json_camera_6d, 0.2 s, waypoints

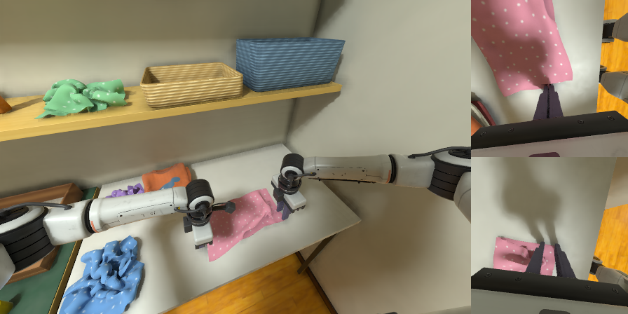R 185 220 620, 8 74 67, 35 60 -72, 26. L -121 295 539, -13 79 61, 34 61 -72, 2. Base. Head -12 40. Camera 1378, 0 -77 -64
{"right": {"position": [0.185, 0.220, 0.620], "rotation": [0.933, -0.292, 0.208, 0.348, 0.603, -0.717], "gripper": 0.026}, "left": {"position": [-0.121, 0.295, 0.539], "rotation": [0.932, -0.113, 0.343, 0.338, 0.608, -0.718], "gripper": 0.002}, "base": [0.000, 0.000, 0.000], "head": [-0.208, 0.700]}

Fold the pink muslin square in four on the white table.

{"right": {"position": [0.185, 0.224, 0.624], "rotation": [0.934, -0.290, 0.209, 0.348, 0.606, -0.715], "gripper": 0.026}, "left": {"position": [-0.121, 0.299, 0.541], "rotation": [0.930, -0.113, 0.349, 0.343, 0.604, -0.719], "gripper": 0.004}, "base": [0.000, 0.000, 0.000], "head": [-0.205, 0.695]}
